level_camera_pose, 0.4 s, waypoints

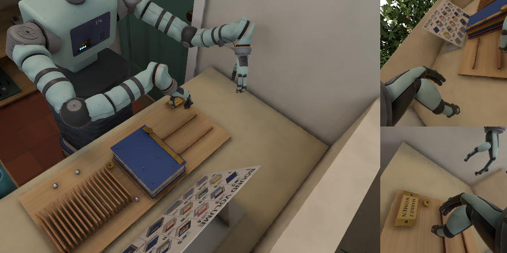R 41 784 722, -1 100 -1, 99 1 15, 33, tips 12 16 104, 20 62 105, 6 62 105. L 256 691 774, 0 100 0, -19 0 98, 60, tips 13 -3 104, 18 -76 105, 4 -76 105. Base. Camera 858, 8 78 62, 99 -10 0
R510696430499600499599501515033t500500500i500500500m500500500 L564673444500600500481500598060t500500500i500500500m500500500 B500500500

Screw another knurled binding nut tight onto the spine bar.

R518701441500600499590500543033 Lt500499500
